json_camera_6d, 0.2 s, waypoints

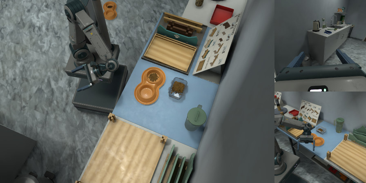R -345 -63 1336, -92 38 12, -33 -90 29, 110. Base. Camera 1502, -4 -39 -92
{"arm": {"position": [-0.345, -0.063, 1.336], "rotation": [-0.220, -0.229, -0.948, -0.328, -0.898, 0.293], "gripper": 0.110}, "base": [0.000, 0.000, 0.000]}

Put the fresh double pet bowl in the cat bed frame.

{"arm": {"position": [-0.345, -0.062, 1.336], "rotation": [-0.220, -0.228, -0.948, -0.327, -0.899, 0.292], "gripper": 0.110}, "base": [-0.017, 0.000, 0.007]}
